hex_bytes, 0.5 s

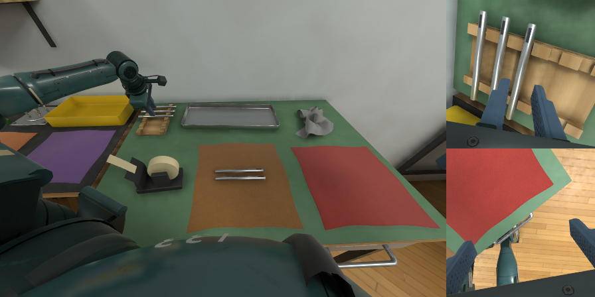R 443 211 155, 0 100 0, 91 0 -42, 110. L -284 343 565, -2 91 42, 5 42 -91, 27. Base. Head 25 45. Camera 1232, 0 71 71, 100 0 0

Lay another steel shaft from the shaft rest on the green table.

8008008008008008000007C97E49FB800800800C17800800800800800
